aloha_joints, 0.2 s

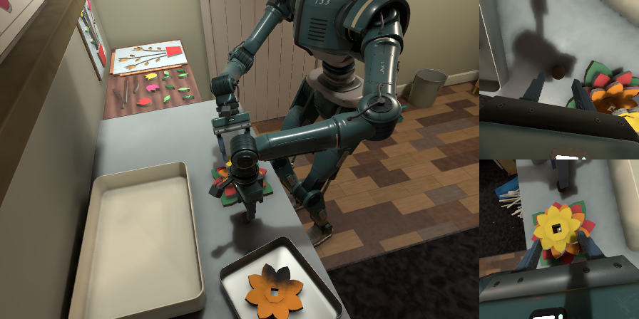R joints 50 -8 -56 69 -128 72 -24, 477 191 95, 8 57 -82, 99 -16 -2, 70. L joints 66 49 -75 71 -101 81 19, 533 359 58, -1 -4 -100, -1 -100 4, 53. Torso joints 421. Base. Camera 737 822 702, -28 -68 -68, -90 43 -5
[1.155, 0.862, -1.312, 1.239, -1.768, 1.419, 0.340, 0.48, 0.872, -0.142, -0.975, 1.202, -2.241, 1.258, -0.417, 0.64, 0.421, 0.000, 0.000, 0.000]

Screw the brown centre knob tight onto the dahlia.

[1.144, 0.849, -1.309, 1.225, -1.787, 1.421, 0.546, 0.48, 0.873, -0.141, -0.975, 1.202, -2.240, 1.259, -0.418, 0.62, 0.421, 0.000, 0.000, 0.000]
